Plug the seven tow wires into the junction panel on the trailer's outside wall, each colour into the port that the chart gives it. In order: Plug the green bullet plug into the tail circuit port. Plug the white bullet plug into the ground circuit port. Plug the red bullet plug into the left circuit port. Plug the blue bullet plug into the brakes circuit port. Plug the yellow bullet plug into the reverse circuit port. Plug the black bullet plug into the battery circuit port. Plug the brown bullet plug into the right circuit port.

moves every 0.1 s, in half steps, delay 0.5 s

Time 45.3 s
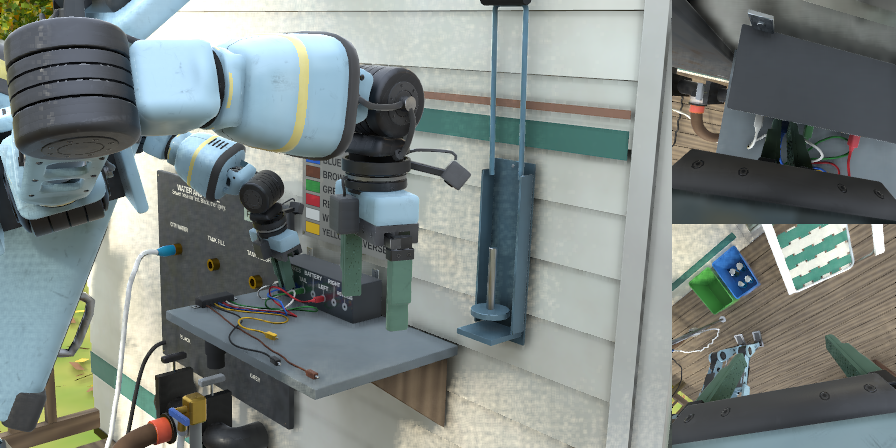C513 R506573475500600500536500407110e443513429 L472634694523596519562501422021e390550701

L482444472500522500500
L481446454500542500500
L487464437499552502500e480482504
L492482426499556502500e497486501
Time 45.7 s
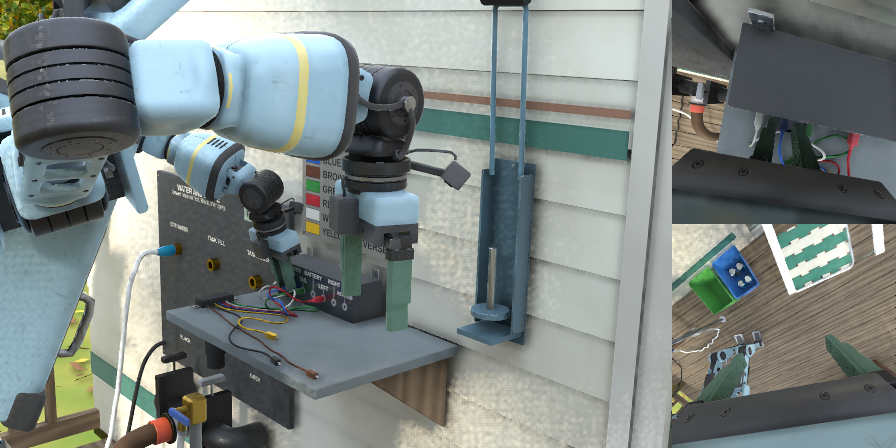C513 R506573475500600500536500407110e443513429 L471632694523596519562500422022e389549701

L497496424499558502500
L498502422500558500500
L498504422500558500500
L499504420497558501500
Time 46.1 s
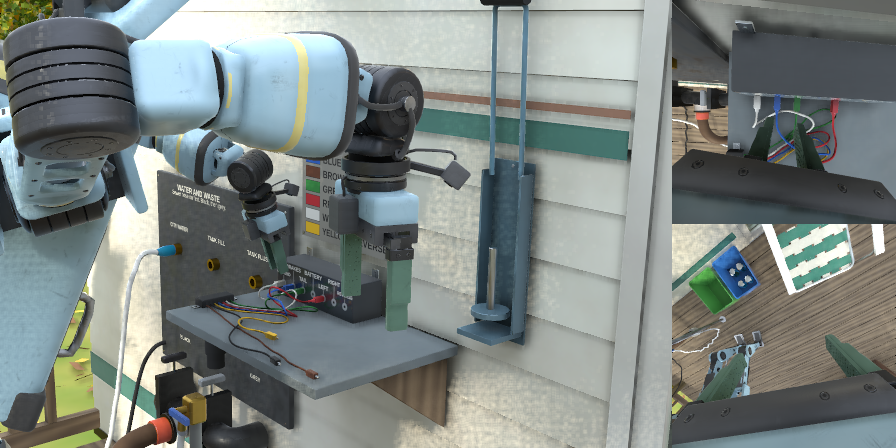C513 R506573475500600500536500407110e443513429 L468621684527596512540500408029e383546702

L499504420497558501500e529496494
L496504421500558500500
L495506423500558500500
L495510423499556502500
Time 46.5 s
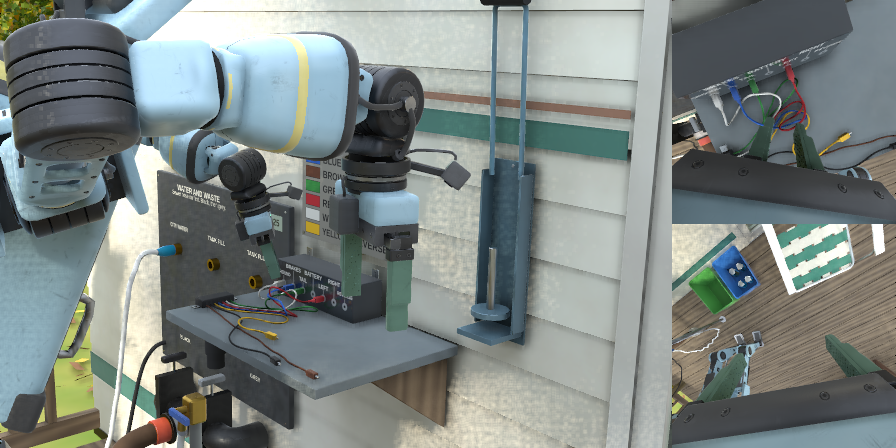C513 R506573475500600500536500407110e443513430 L467621668529596500497501400029e385545702

L497516430499544502500
L497524439500528500500
L498524462498514499500
L500516485e513502495
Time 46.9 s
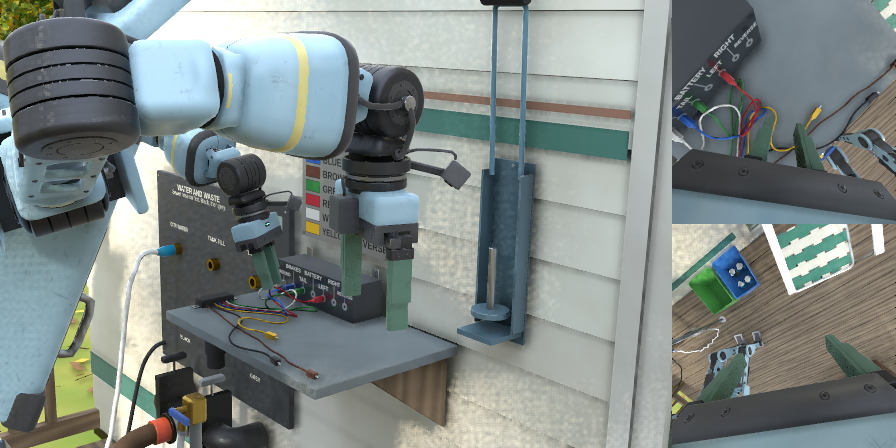C513 R506573475500600500536500407110e443513430 L467622650526596487455500411029e392545700

L499510497500500500500
hold
hold
hold
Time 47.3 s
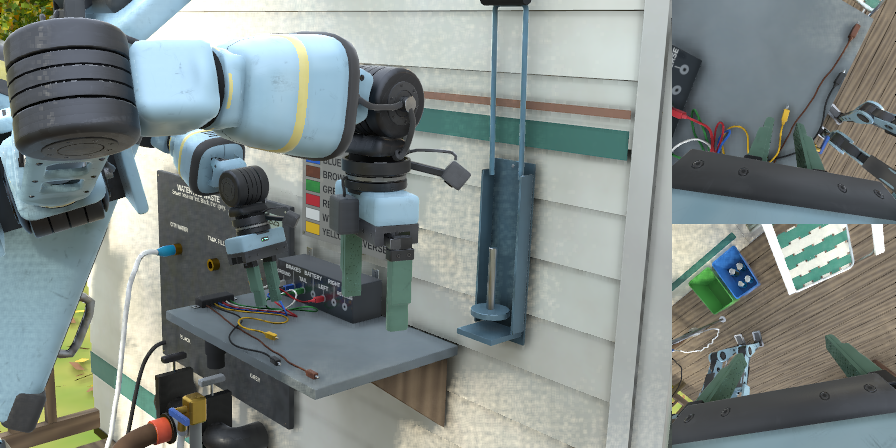C513 R506573475500600500536500407110e443513430 L466625638522596481436500424029e399547698

L501510503
L501522503500502500500
L500532500500504500500
L502538501500504500500
L502540501
